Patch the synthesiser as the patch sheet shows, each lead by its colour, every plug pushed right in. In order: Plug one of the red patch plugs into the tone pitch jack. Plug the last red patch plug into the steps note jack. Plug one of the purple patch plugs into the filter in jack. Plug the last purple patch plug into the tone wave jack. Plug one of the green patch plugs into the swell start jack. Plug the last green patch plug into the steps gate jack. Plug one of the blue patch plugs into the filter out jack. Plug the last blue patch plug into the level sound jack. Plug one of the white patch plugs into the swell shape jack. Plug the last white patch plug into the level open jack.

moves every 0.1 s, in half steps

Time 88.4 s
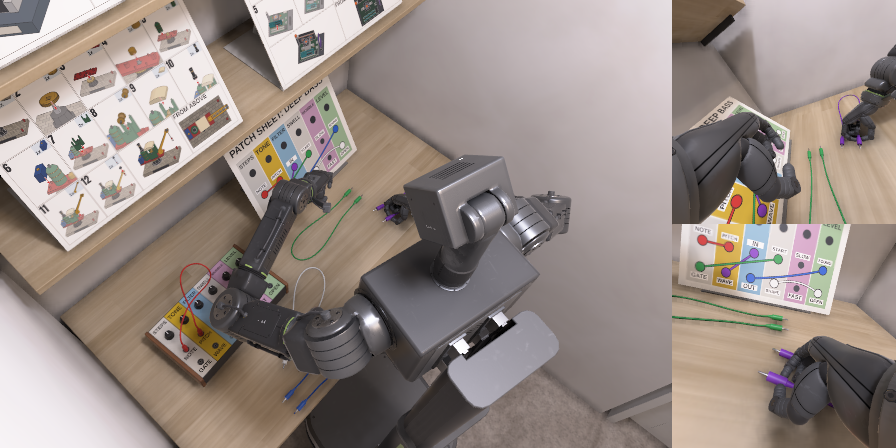C559 R560849465461589475446500584002t515527590i516547591m505536562r491534555l482533549e645772423 L511798451530595512472521406012t514478590i514443591m505464562r491466555l482468550e463774356

Rt502520488i504483486
Rt502514493i502487492m500500497l501500498
Rt501511495i501490495m500500497r500500498l500500498
Rt501508497i501492497r500500498
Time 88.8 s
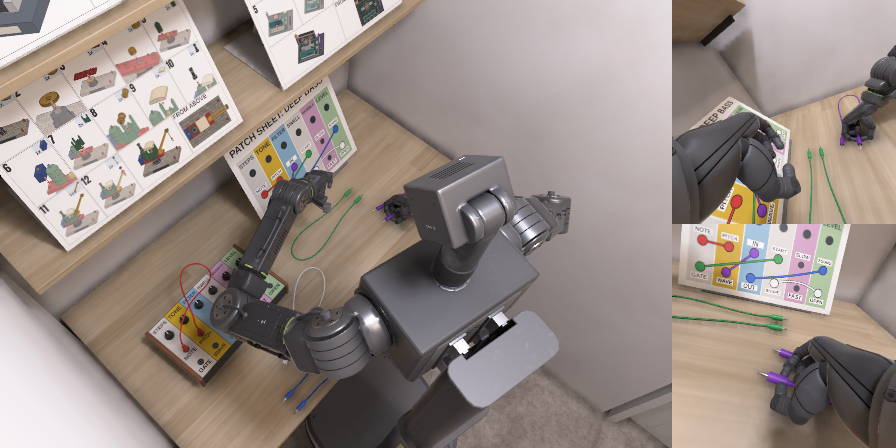C559 R560849465461589475446500584001t514528590i517547591m505536558r491534552l482533547e645772423 L511798451530595512472521406012t514478590i514443591m505464562r491466555l482468550e463774356

Rm500500497r500500498l500500498
Ri500491495r500500498
hold
Rm500500498r500501498l500501498
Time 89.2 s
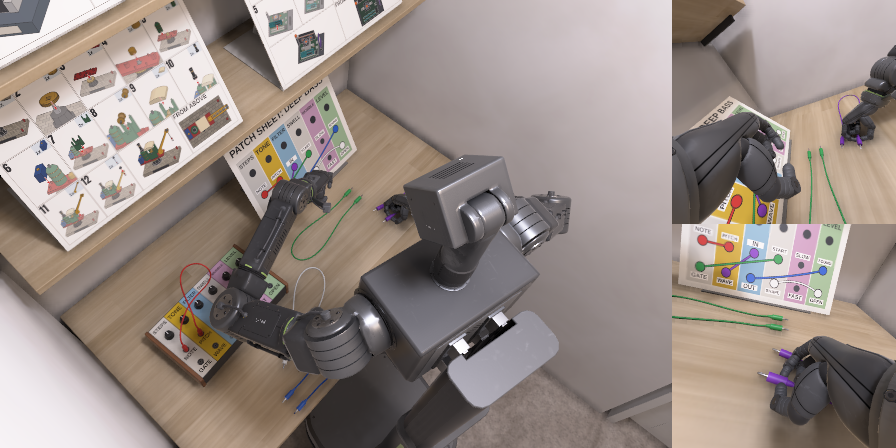C559 R560849465461589475446500584001t514528590i517547592m505536556r491534550l482533545e645772423 L511798451530595512472521406012t514478590i514443591m505464562r491466555l482468550e463774356

hold
hold
R501496498t502509496m500501498r500501498l500501499
R501492498
R501480498
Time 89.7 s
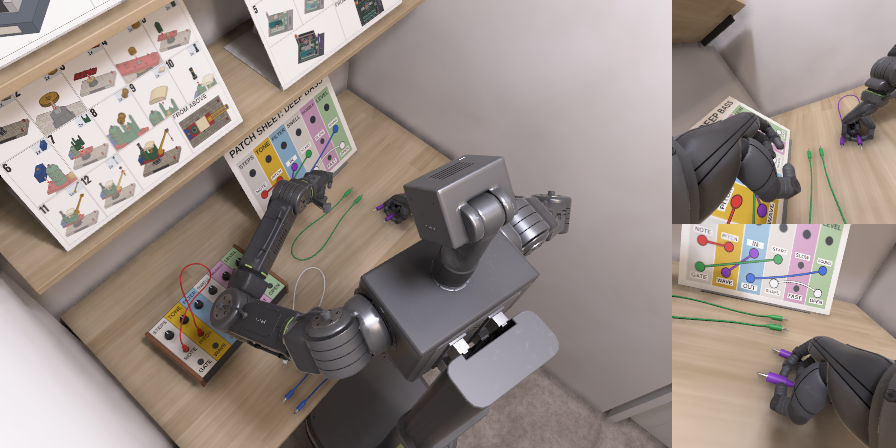C559 R560849465461589475446500584001t515528590i517547592m505537554r492535548l482535543e645772423 L511798451530595512472521406012t514478590i514443591m505464562r491466555l482468550e463774356

R499466497
R499448497
R499432497
R499424497t502510495i500490494r500501500
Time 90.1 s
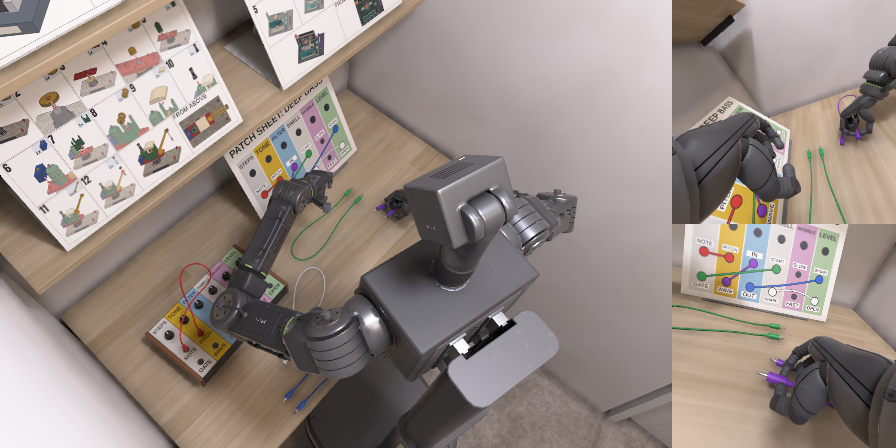C559 R560843465461589476446500584002t515528590i517547592m505538553r492535547l481535543e648769423 L511798451530595512472521406012t514478590i514443591m505464562r491466555l482468550e463774356

R496426498501498498500t502512494i501488493
R496440500501496498500t503514493i501487491
R495458502t502516491i500485489
R497474501t503518490i503484489
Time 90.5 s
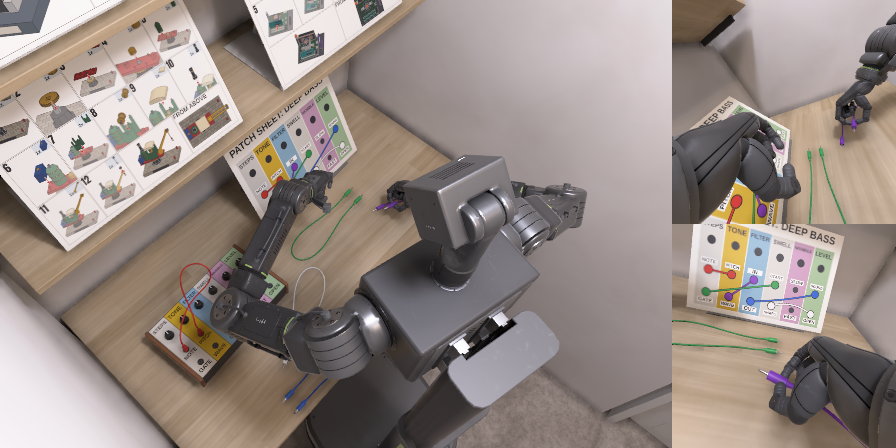C559 R560832465462589475445500584001t516528590i516546591m505538553r492536547l481535543e651764425 L511798451530595512472521406012t514478590i514443591m505464562r491466555l482468550e463774356

Rt502514493i503488492r500500499
R499494497t501509496i501492496m500501499
hold
Ri502492495
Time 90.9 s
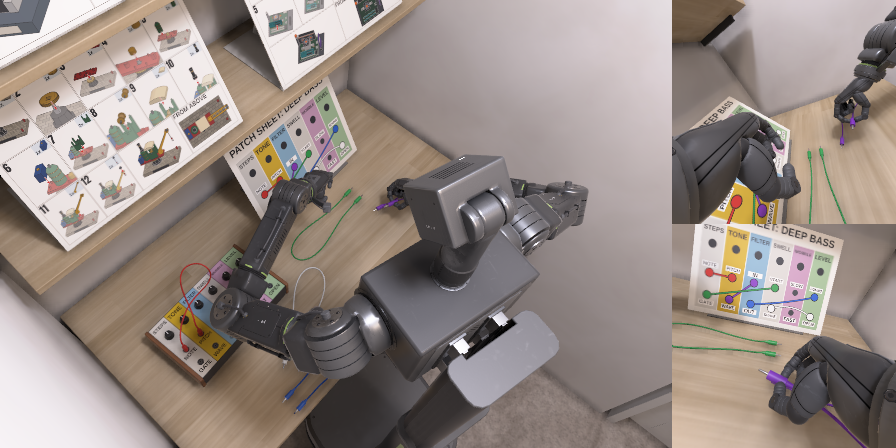C559 R560830466462589475445500583002t516528590i515547592m505538552r492536547l481535543e651763425 L511798451530595512472521406012t514478590i514443591m505464562r491466555l482468550e463774356

hold
B500503500
B501513500
B503529500
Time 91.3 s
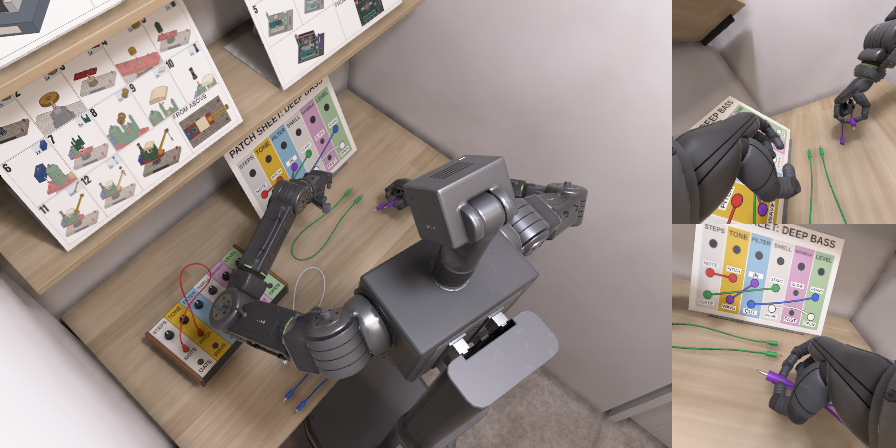C559 R559830465462589475445500583002t516528590i518547592m505538552r492536547l481535543e649764424 L510798451530595512472520406012t514478590i514443591m505464562r491466555l482468550e461774355

B505543501
B506552501
B506556501
B506554500
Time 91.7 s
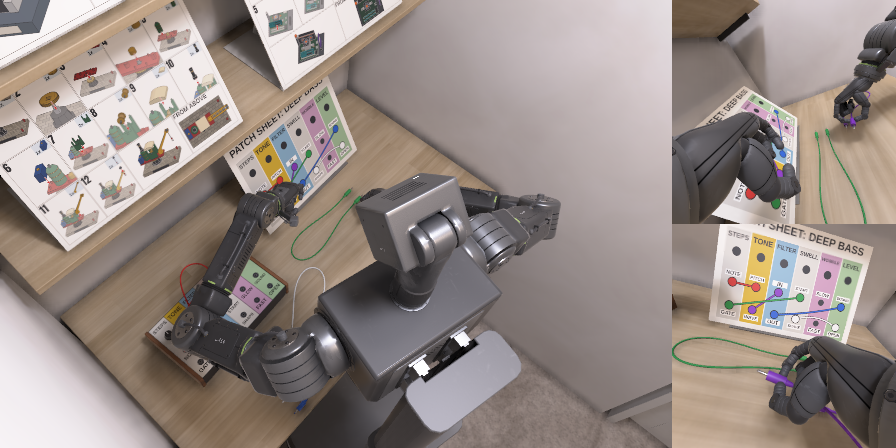C559 R538830455463589475444500583002t516528590i518547592m505538552r492536547l481535543e630764414 L489798440530594512472521406012t514478590i514443591m505464562r491466555l482468550e442774344

B506547500
B504536500
B502521500
hold
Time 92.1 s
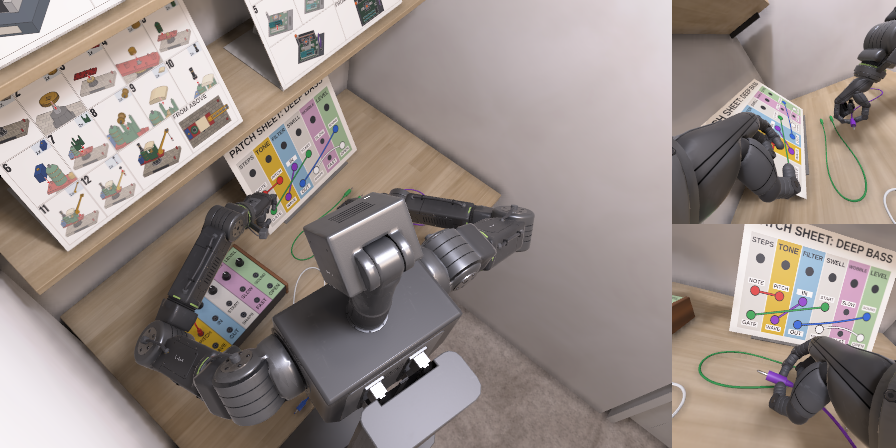C559 R524830447463589475445500583002t516528590i518547592m505538552r492536547l481535543e616763407 L475798433531594512472521406012t514478590i514443591m505464562r491466555l482468550e428774338

hold
hold
hold
hold
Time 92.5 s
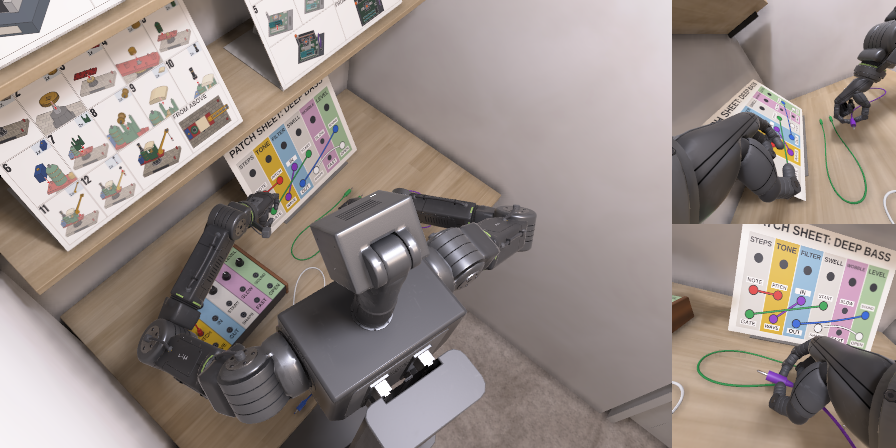C559 R525830448462589475445500583002t516528590i518547592m505538552r492536547l481535543e616763407 L476798433530595512472520406012t514478590i514443591m505464562r491466555l482468550e428774338

hold
hold
hold
hold
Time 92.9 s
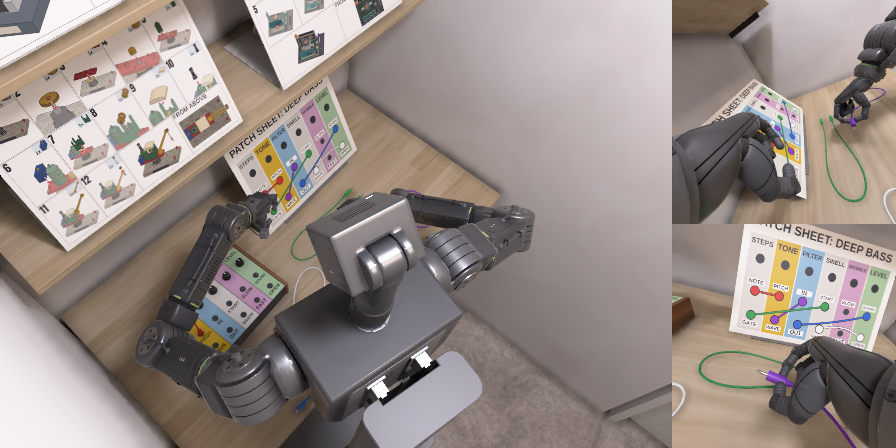C559 R524830448462589475444500583002t516528590i518547592m505538552r492536547l481535543e616763407 L476798433530595512472521406012t514478590i514443591m505464562r491466555l482468550e428774338

hold
hold
hold
R493490491504494495500
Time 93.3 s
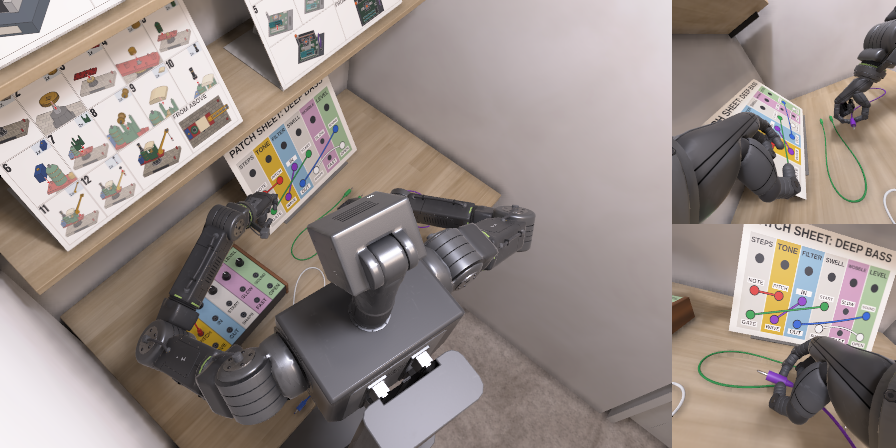C559 R524830448462589475444500583002t516528590i518547592m505538552r492536547l481535543e616763407 L476798433530595512472521406012t514478590i514443591m505464562r491466555l482468550e428774338

R483482484508486491500
R467468471516472483500
R452454460523460477500
R440442448529448473500t502509495i500490493m500499501
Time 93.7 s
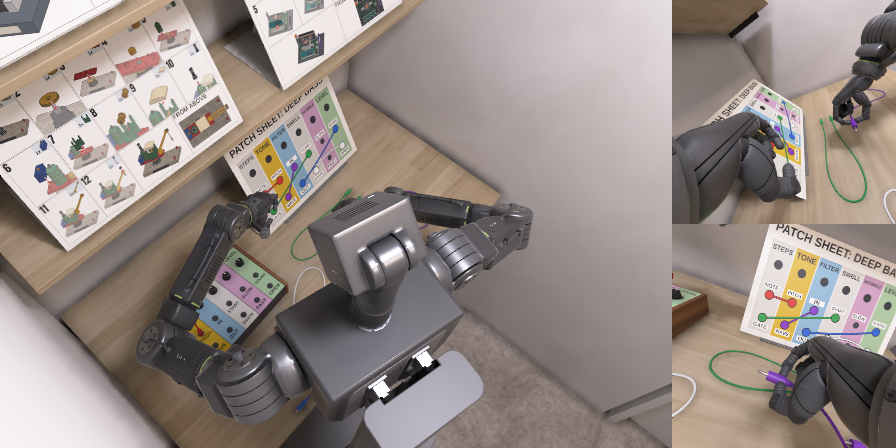C559 R520826444473594478434499575002t516528590i518547592m505538552r492536547l481535543e614764409 L476798433530595512472521406012t514478590i514443591m505464562r491466555l482468550e428774338

R432436440534442471500t502512494i500488492
R428434434540438472500t502514493i501486491
R425438431543436475500t502516492i502485490
R421448425548436479500t502517490i503484488
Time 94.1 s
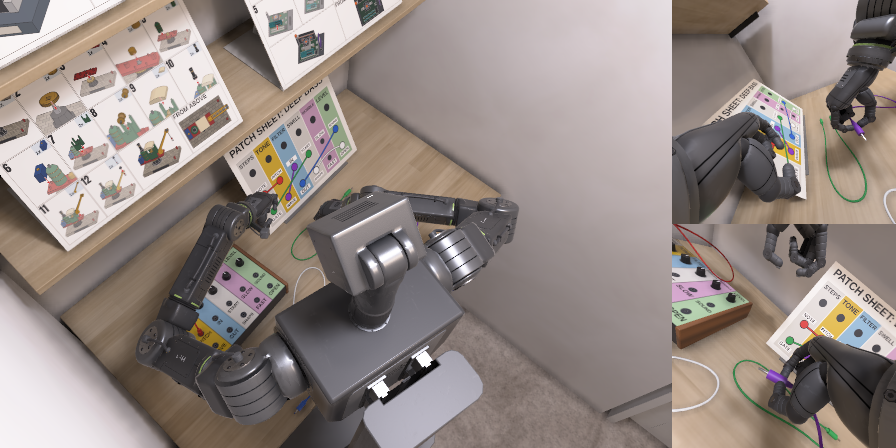C559 R511818436491599490415498553001t516528590i516546592m505538553r492536547l481535543e607766414 L476798433530595512472521406012t514478590i514443591m505464562r491466555l482468550e428774338

R417460419549438482500t503519489i504482487
R413472415552440485500t502515492i503486490
R411480412552440490500t501510496i502490494m500501499l500501499
R410486409553440494500t500508497i502492495
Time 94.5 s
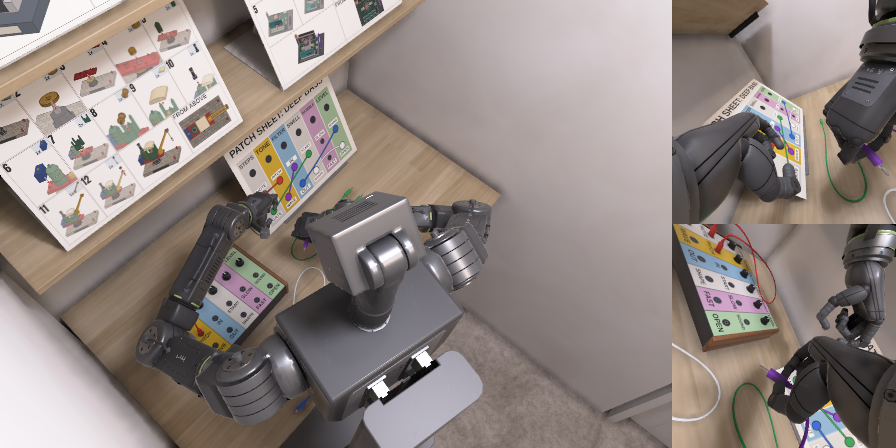C559 R496811423500598521401497515001t518528590i516546592m505538553r492536547l481535543e593774416 L476798433530595512472521406012t514478590i514443591m505464562r491466555l482468550e428774338

R411486408553438499500
R411488408554438506500i501491494
R413488408553438509500t500510495i500489493m500499501l501499501
R414490407552440516500t501513493i501487491
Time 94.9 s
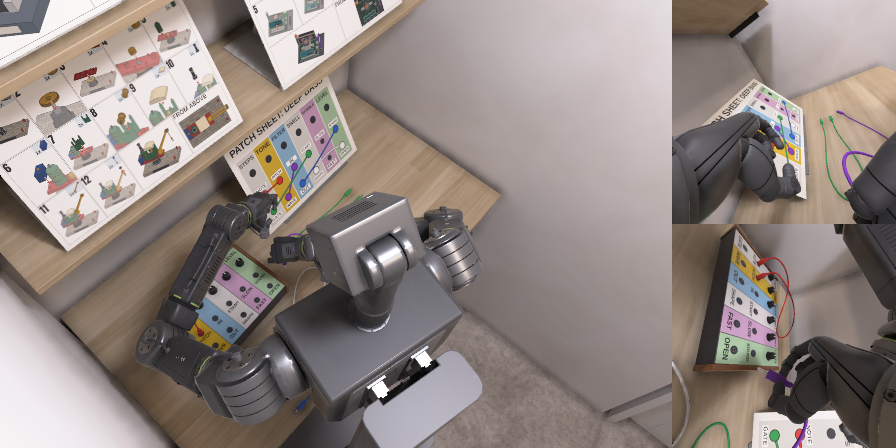C559 R481809409487587548402497479002t517528590i518547592m505538552r492536546l481536542e579780415 L476798433530595512472521406012t514478590i514443591m505464562r491466555l482468550e428774338

R416488407550442519500t501515492i501485489e432520491
R415488405547444522500t502516491i503484489
R415488405544446523500t501518489i504483487
R415488405541448526500t501519489
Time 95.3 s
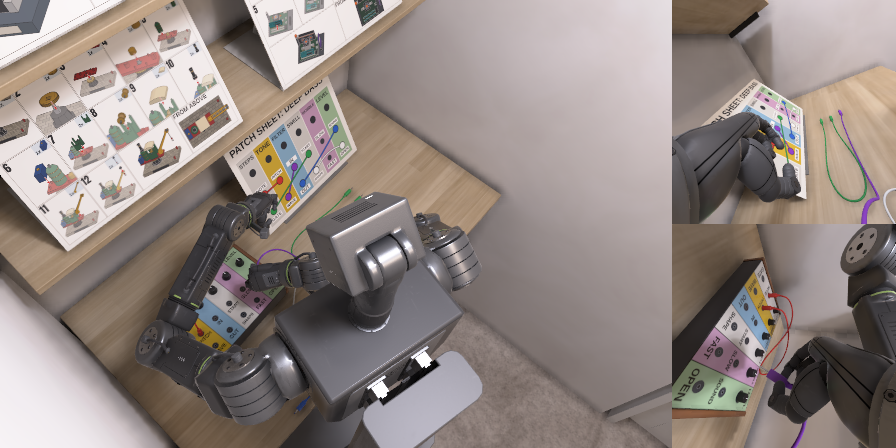C559 R466807394461568562415498448001t517528590i516546592m505537553r492536547l482535543e568784413 L476798433530595512472521406012t514478590i514443591m505464562r491466555l482468550e428774338

R415488405538450527500
R417492410534454528500
R420498418530458526500
R431516438523466523500
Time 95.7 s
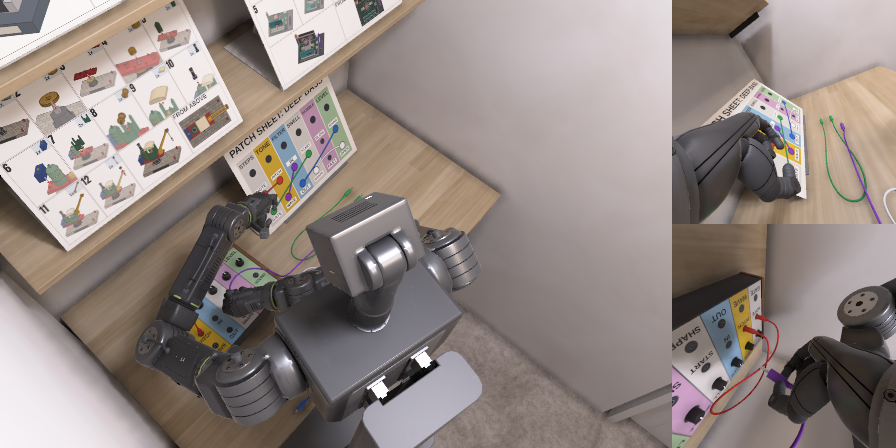C559 R451805379436547560431499427001t517529590i516546592m505537553r492536547l482535543e557786409 L475797433530595512472521406012t514478590i514443591m505464562r491466555l482468550e428774338

R440532461516476518500
R455550487509486510500
R465558505
R475556513499496502500
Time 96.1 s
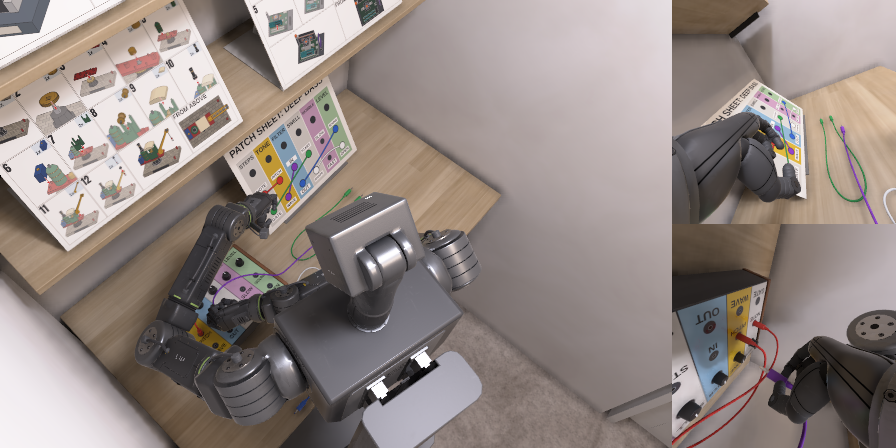C559 R442809375426537556439500421001t517529590i516546592m505537553r492536547l482535543e552789404 L475798433530595512472521406012t514478590i514443591m505464562r491466555l482468550e428774338

R483546514
R492530509
R496516505t501516491i504484488
Rt500512494i503487492m500501499
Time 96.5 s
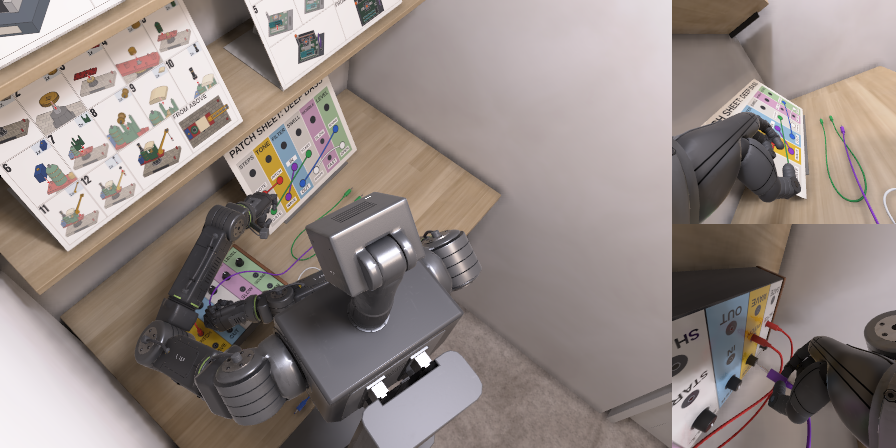C559 R439817377425537555440500420001t517529590i516546592m505537553r492536547l482535543e552790402 L475798433530595512472521406012t514478590i514443591m505464562r491466555l482468550e428774338

Rt499507497i502491495l500501499
hold
Ri502491494
Rt500508496l500500501
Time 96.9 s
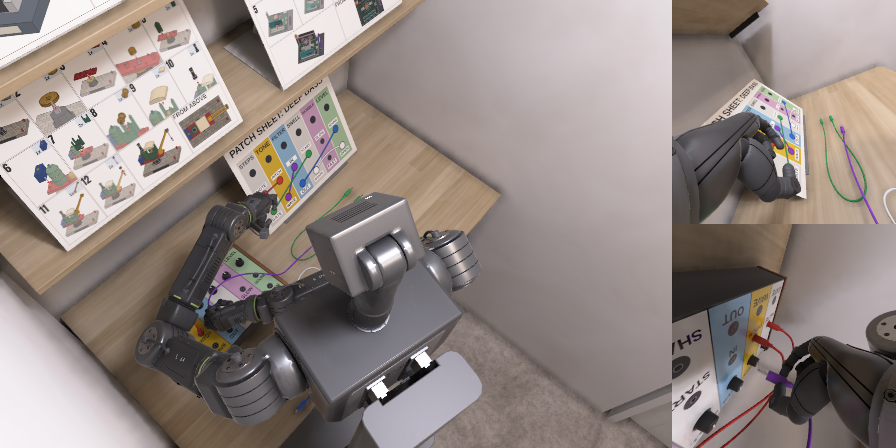C559 R438817377426537555440500420002t515528590i518546592m505538552r492536546l482536542e551790402 L475798433530595512472521406012t514478590i514443591m505464562r491466555l482468550e428774338

hold
hold
hold
R504500500
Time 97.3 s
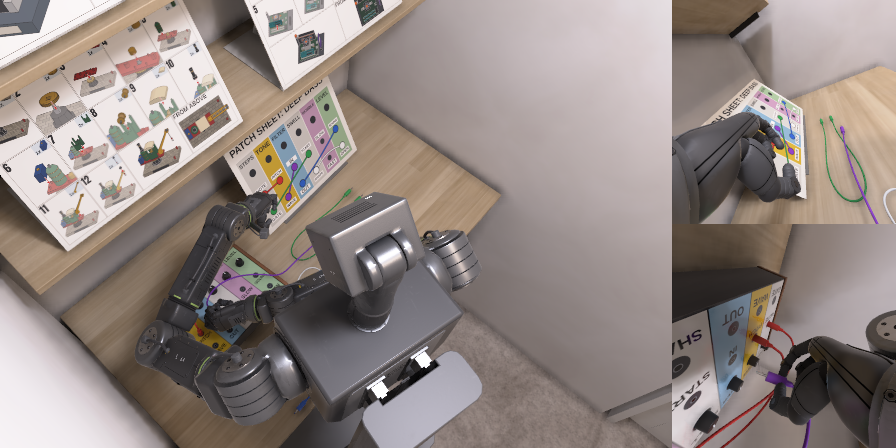C559 R439817377426537555440500420002t515527590i519546592m505538552r492536546l481536543e551790402 L475798433530595512472521406012t514478590i514443591m505464562r491466555l482468550e428774338

R506500501
hold
Rt502509496m500499501
hold
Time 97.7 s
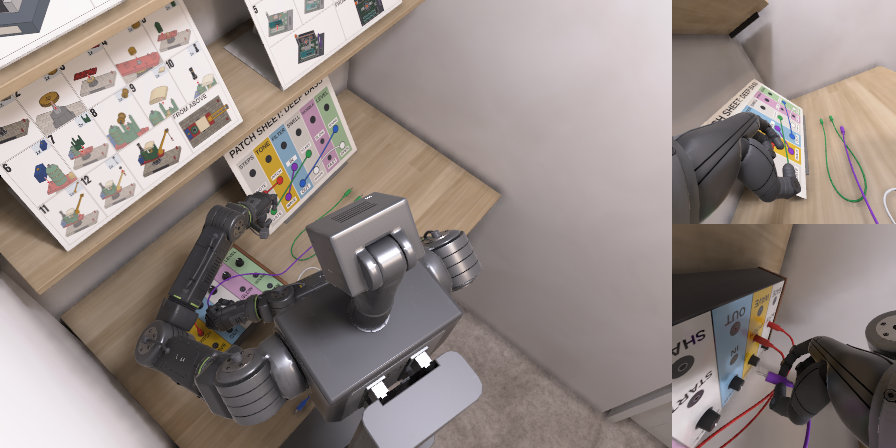C559 R439817377426537555440500420002t515527590i519546592m505538552r492536546l481536543e552790402 L475798433530595512472521406012t514478590i514443591m505464562r491466555l482468550e428774338

hold
R500506500500500504500
R497516501499500508500
R497528501498500510500
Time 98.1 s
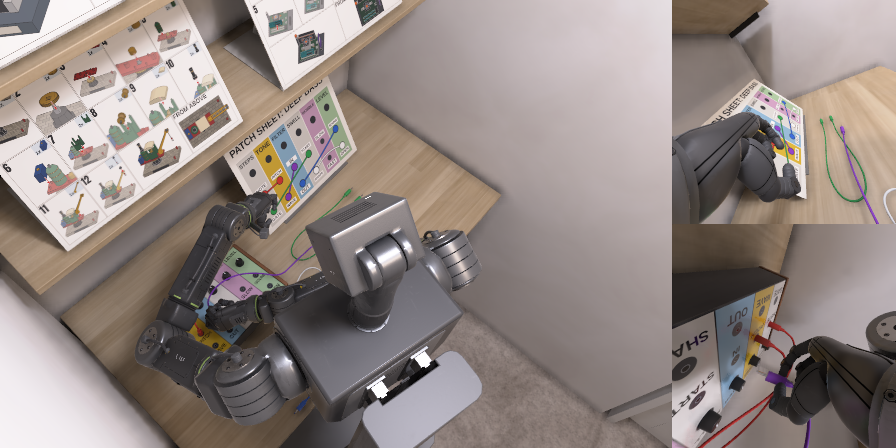C559 R439818377425537555440499420002t515527590i519546592m505537553r492536546l481536543e553791401 L475798433530595512472521406012t514478590i514443591m505464562r491466555l482468550e428774338

R497534503498500510500
R500530500499500508500
R502522501
R503512499
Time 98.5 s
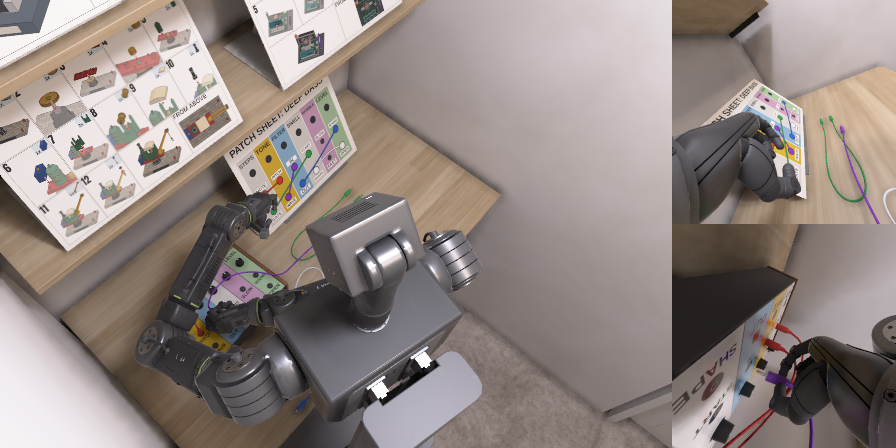C559 R438823378423533555440494420002t515527590i519546592m505537553r492536546l481536543e555794394 L475797433530595512472521406012t514478590i514443591m505464562r491466555l482468550e428774338

Rt503510495
hold
hold
hold
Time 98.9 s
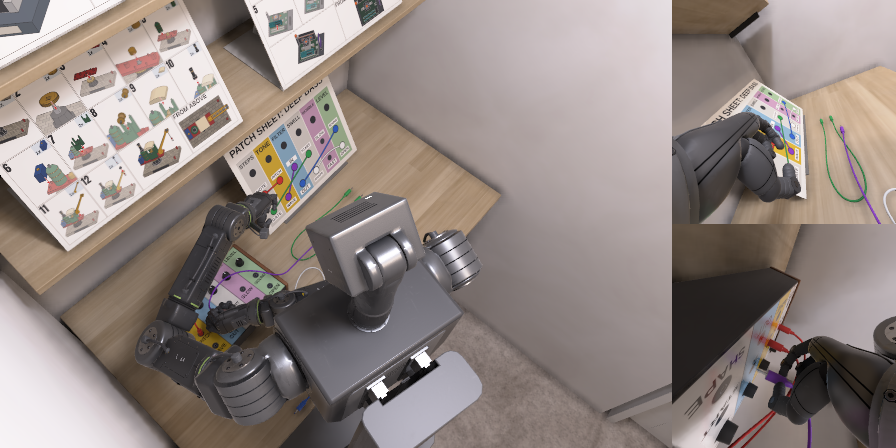C559 R438824378423533555441494420002t516527590i519546592m505537553r492536546l481536543e555795393 L475798433530595512472521406012t514478590i514443591m505464562r491466555l482468550e428774338

R500502496
R496504494
R496508494499500502500
R499510497
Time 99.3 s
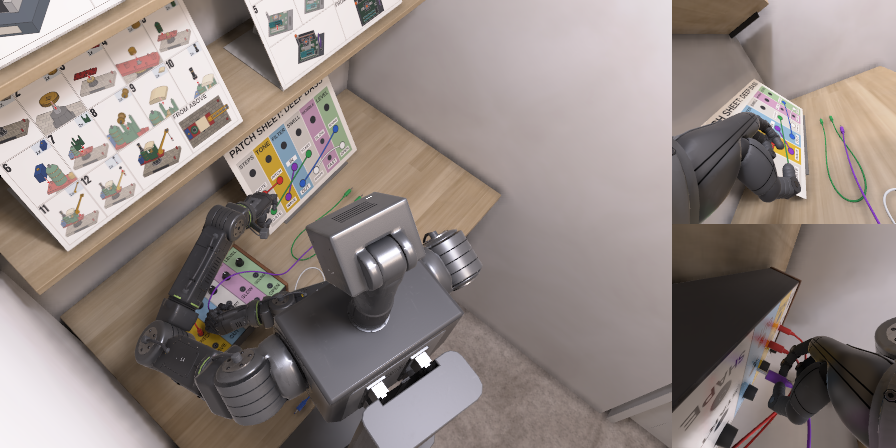C559 R438825377423533555440494420002t517527590i519546592m505537553r492536546l481536543e555795392 L475798433530595512472521406012t514478590i514443591m505464562r491466555l482468550e428774338

R501510498
R503510499
Ri499490493
Rt503512494i499488492
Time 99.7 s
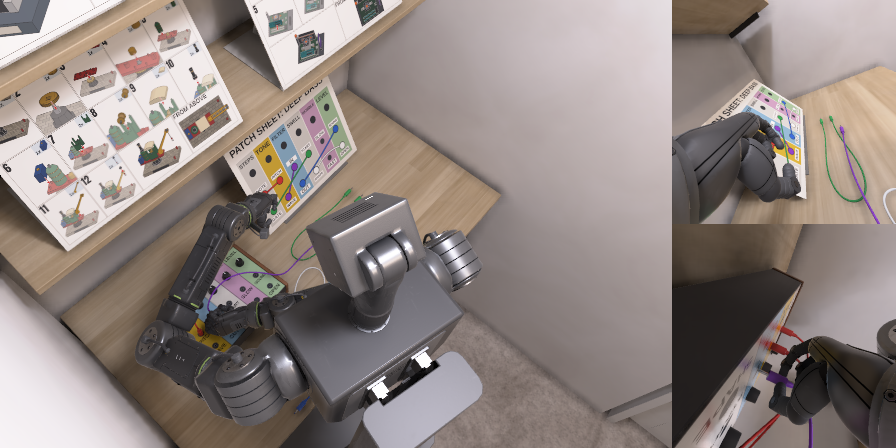C559 R437826377423533555441494420001t515528590i518546591m505537553r492536546l481536543e555796390 L476797433530595512472521406012t514478590i514443591m505464562r491466555l482468550e428774338

Rt504514493i500487491
Rt505516491i502486490
Rt505518490i503484489
Rt505520488i503483488
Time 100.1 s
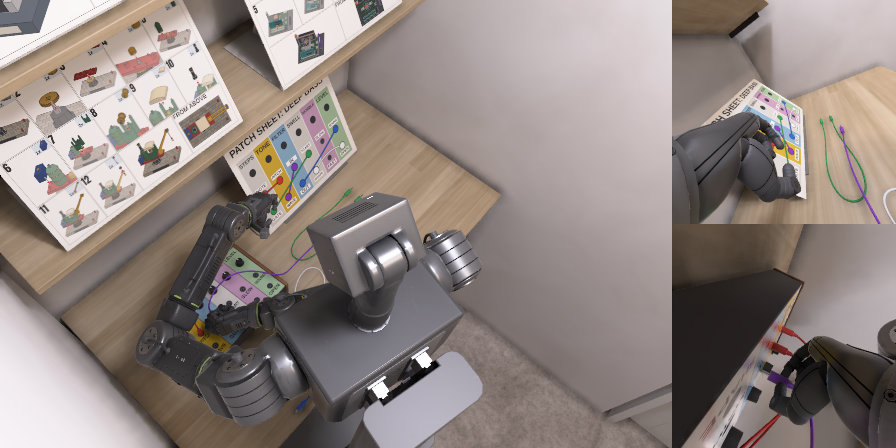C559 R438826377423533555441494420001t515528590i516546591m505537553r492536546l481536543e555796390 L476798433530595512472521406012t514478590i514443591m505464562r491466555l482468550e428774338

Ri504484489
hold
R499500497
R499494497
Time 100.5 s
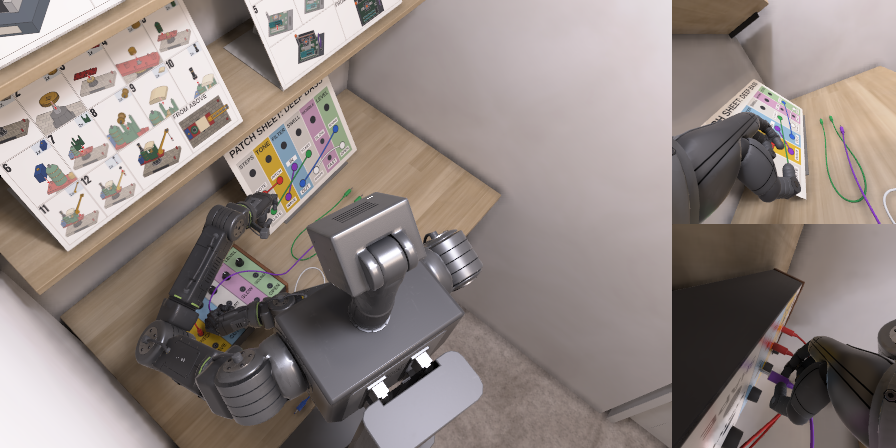C559 R438826377423533555441494420001t515528590i516546591m505537553r492536546l481536543e555796390 L476798433530595512472521406012t514478590i514443591m505464562r491466555l482468550e428774338

R500490500e497494512
Re497494512
R501494503t501515492i503486491
R503500503t499509496i502490495m500501499l500500499
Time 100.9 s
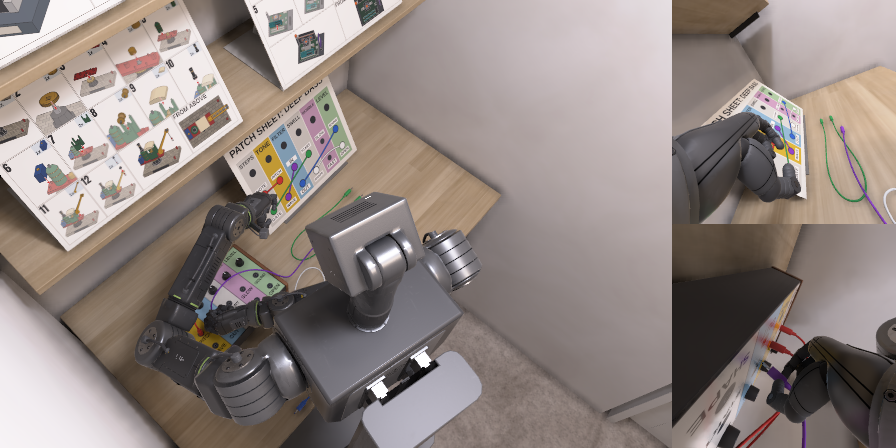C559 R437825377423533555441494420000t519529590i516546592m505537553r492536546l481536543e555795392 L475798433530595512472521406012t514478590i514443591m505464562r491466555l482468550e428774338

R504506502t499507497i502492496
R502510501i502492495
R503510499l501500500
R503508499t499509496i500489493m500500501
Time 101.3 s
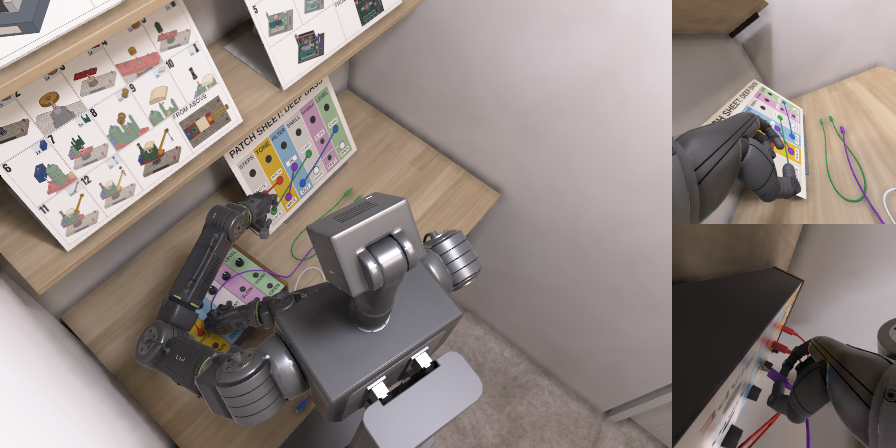C559 R437826378423533555441493420002t518528590i517547592m505538552r492536546l482536542e555795391 L476797433530595512472521406012t514478590i514443591m505464562r491466555l482468550e428774338

Rt500511495i501487491
Rt501513493i501485489
Rt502515492i502484487
Rt502517491i504483488
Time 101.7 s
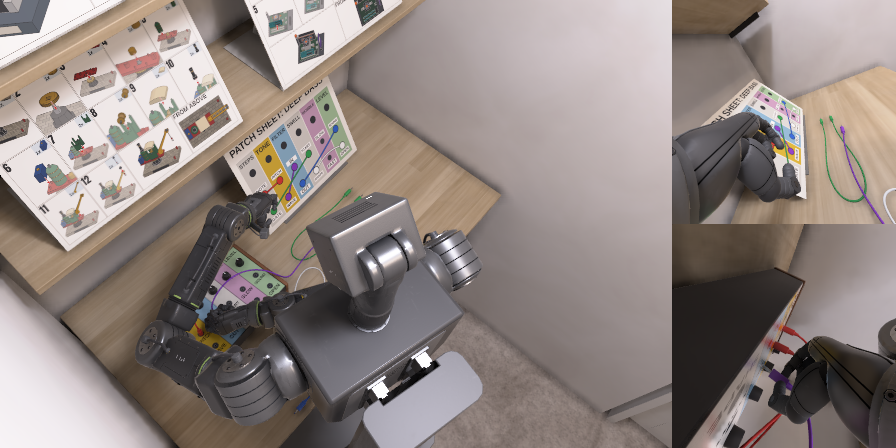C559 R438826378423533555441493420001t517529590i515547592m505538553r492536546l482536542e555795390 L475798433530595512472521406012t514478590i514443591m505464562r491466555l482468550e428774338

Rt502518490i504482487
hold
hold
R500496500
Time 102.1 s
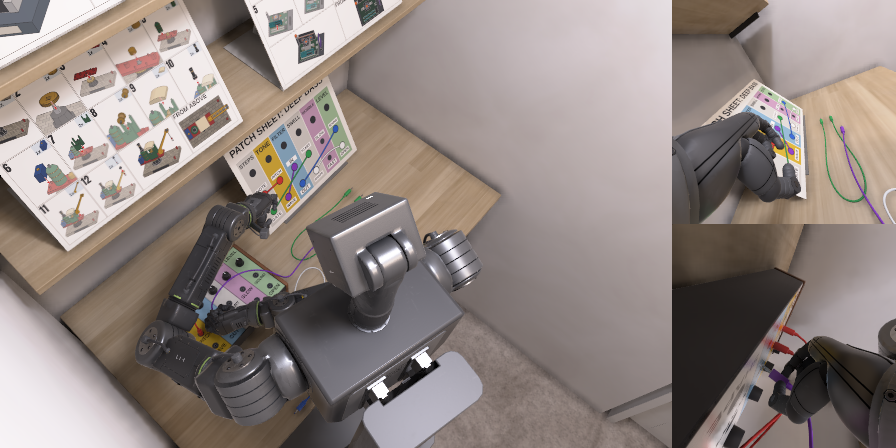C559 R438826378423533555441493420001t517529590i515547592m505538553r492536546l482536542e555795391 L476797433530595512472521406012t514478590i514443591m505464562r491466555l482468550e428774338

R502492501
R501490503
R502490505502500501500t501516491i504483488
R503496503t500512494i503487491m500500499
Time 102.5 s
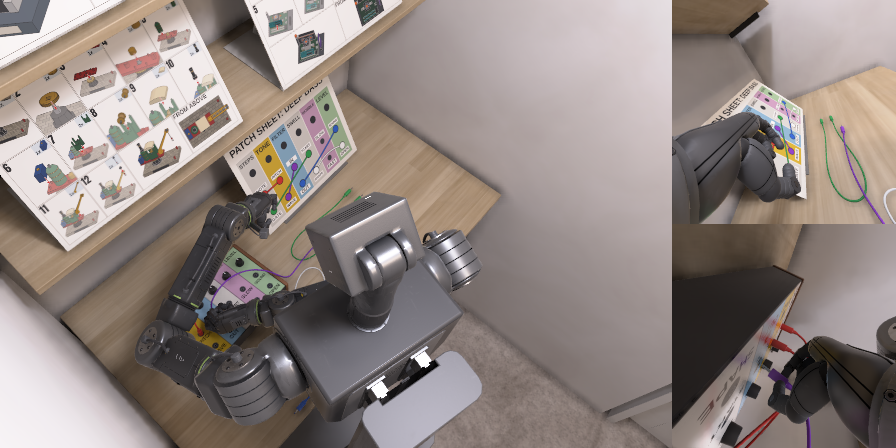C559 R437825378423533555441494420001t517529590i516547592m505538553r492536546l482536542e555795392 L475798433530595512472521406012t514478590i514443591m505464562r491466555l482468550e428774338

R503504503t500507497i502491495
R502508501
R502510501i501491494
Ri499490493
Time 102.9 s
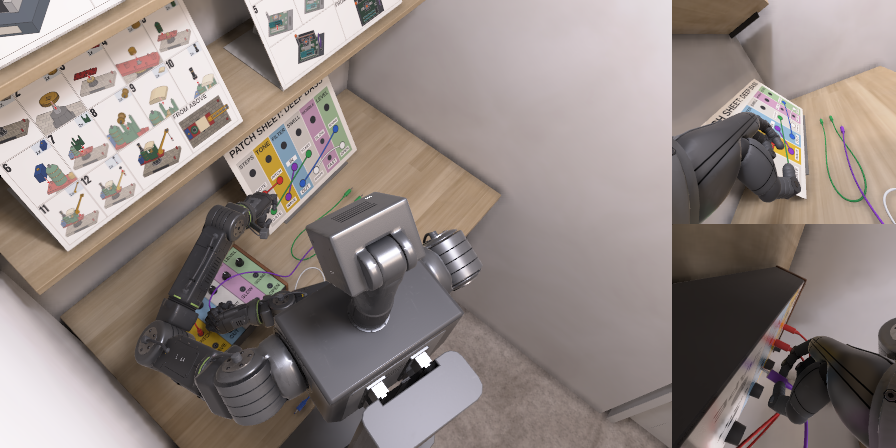C559 R438827379423532555441494420002t516528590i517546592m505538552r492536546l482536542e555795391 L475797433530595512472521406012t514478590i514443591m505464562r491466555l482468550e428774338

hold
R501502498i501491495m500500501
Rt501509496i499489493
Rt501511495i499487491
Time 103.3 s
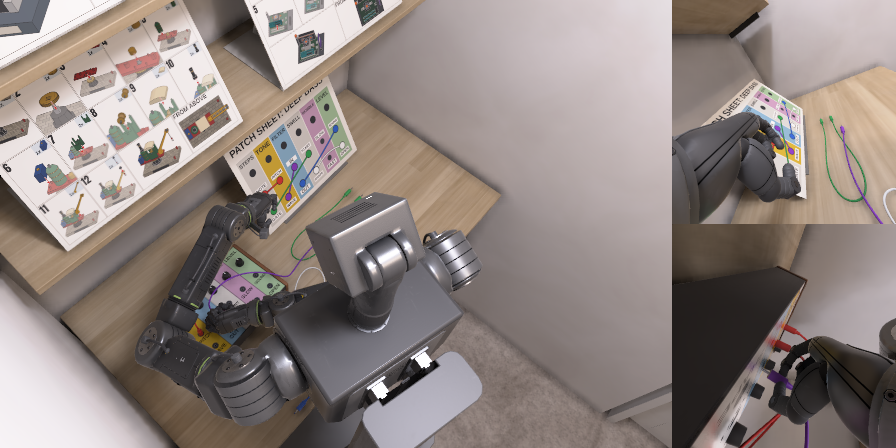C559 R438827379423532555441494420002t516528590i518546592m505538553r492536546l482536542e555795390 L475797433530595512472521406012t514478590i514443591m505464562r491466555l482468550e428774338

Rt502513493i500486489
Rt502516492i502485489
Rt503518490i504484488
Rt503519489i504483487
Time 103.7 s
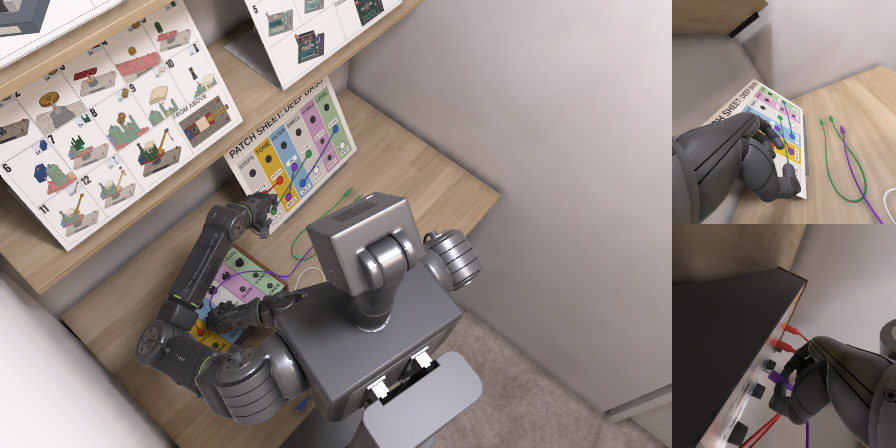C559 R438827379423532555440494420002t516528590i516546591m505538553r492536546l482536542e555795390 L476798433530595512472521406012t514478590i514443591m505464562r491466555l482468550e428774338

hold
R502500501
R502502501
R502504501
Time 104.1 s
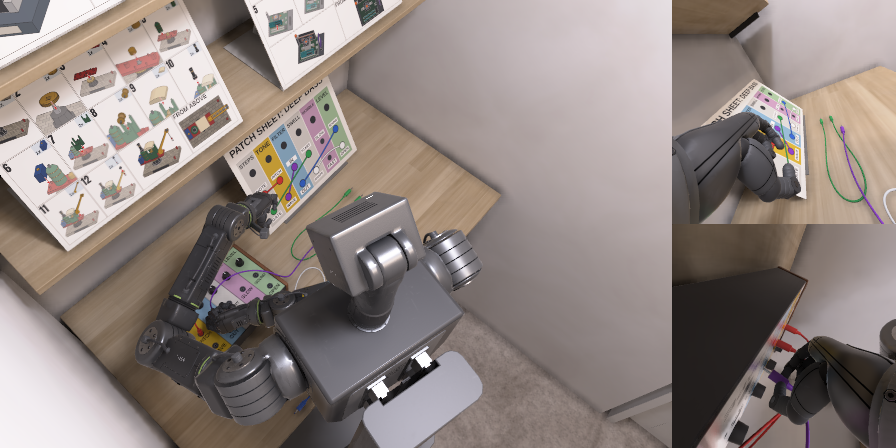C559 R438827379423532555441494420001t516528590i516546591m505538553r492536546l482536542e555795391 L476797433530595512472521406012t514478590i514443591m505464562r491466555l482468550e428774338

R502508501
R503510503
R505514504
R505516504
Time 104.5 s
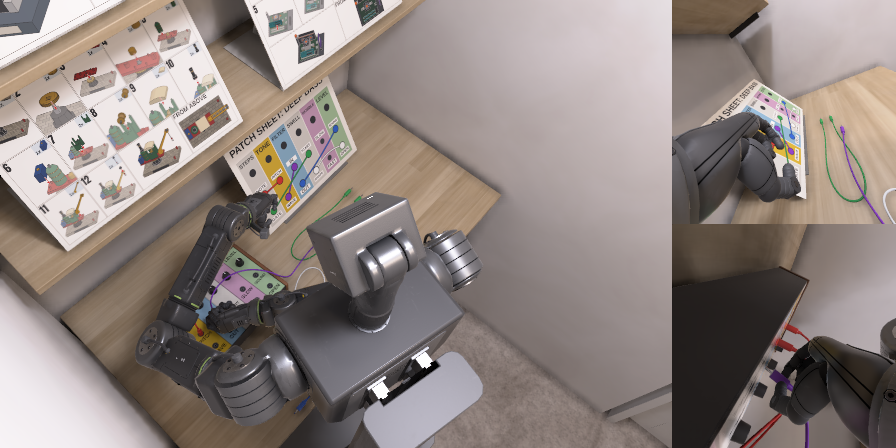C559 R438828379423532555441494420001t515529589i516546591m505538553r492536546l482536542e556796390 L476797433530595512472521406012t514478590i514443591m505464562r491466555l482468550e428774338

R506520502
R504522502
R504524502t502518489
R504526502
